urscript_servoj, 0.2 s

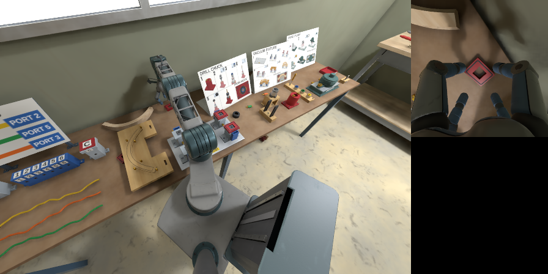R joints 48 -20 65 37 -1 78 81, 646 -381 892, 0 0 -100, -33 -94 0, 84, tips 0 -52 157, 51 0 158, 0 51 157, -51 0 157. Torso joints 585. Base. Head -55 55. Camera -19 104 1546, 33 -47 -82, -82 -57 0
servoj([0.8402, -0.3415, 1.1279, 0.6451, -0.0129, 1.3669, 1.4211])
rq_move(122)
set_thumb([0.000, -0.052, 0.157])
set_index([0.051, 0.000, 0.158])
set_middle([0.000, 0.051, 0.157])
set_ring([-0.051, 0.000, 0.157])
set_torso([0.585])
set_base([0.000, 0.000, 0.0000])
set_head([-0.9601, 0.9631])

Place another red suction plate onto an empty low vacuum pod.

servoj([0.8723, -0.3832, 1.1659, 0.6415, -0.0101, 1.3318, 1.4286])
rq_move(121)
set_middle([0.000, 0.050, 0.157])
set_ring([-0.052, 0.000, 0.158])
set_base([0.000, 0.000, 0.0003])
